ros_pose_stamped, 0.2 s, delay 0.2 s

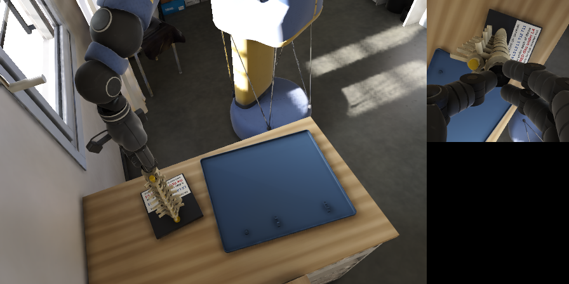R 309 -1033 345, 1 -1 -100, -99 13 -1, 4, tips 0 -12 176, 15 14 178, -15 14 178. Base. Camera 742 -1154 935, -46 37 -81, 74 66 -11
pose: {position: {x: 0.3092, y: -1.0331, z: 0.3445}, orientation: {x: -0.658, y: 0.753, z: -0.005, w: 0.001}}
gripper: {position: 0.0040}
thumb: {thumb_x: 0.0000, thumb_y: -0.0123, thumb_z: 0.1761}
index: {index_x: 0.0152, index_y: 0.0144, index_z: 0.1780}
middle: {middle_x: -0.0152, middle_y: 0.0141, middle_z: 0.1777}
base: {forward: 0.0000, left: 0.0000, turn_left: 0.000}

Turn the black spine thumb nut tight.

pose: {position: {x: 0.3083, y: -1.0326, z: 0.3431}, orientation: {x: -0.280, y: 0.960, z: -0.002, w: 0.002}}
gripper: {position: 0.0000}
thumb: {thumb_x: 0.0000, thumb_y: 0.0006, thumb_z: 0.1704}
index: {index_x: 0.0152, index_y: 0.0038, index_z: 0.1736}
middle: {middle_x: -0.0152, middle_y: 0.0054, middle_z: 0.1742}
